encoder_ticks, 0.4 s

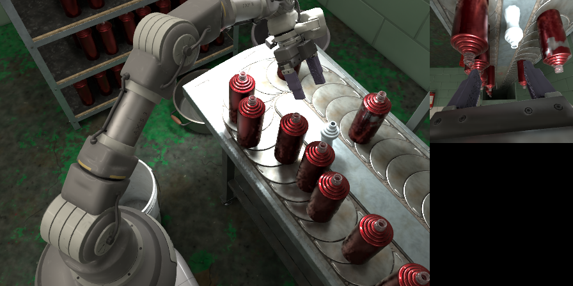R joints -30 53 -18 60 -28 79 101, 641 75 988, 7 -68 -73, 97 21 -10, 72. Torso joints 67. Camera 119 -348 1717, 27 47 -84, 85 -52 -2
1711,2656,1839,2733,1733,2943,3201,72,67

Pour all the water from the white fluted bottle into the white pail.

1764,2882,1803,2421,1753,3081,3288,72,67
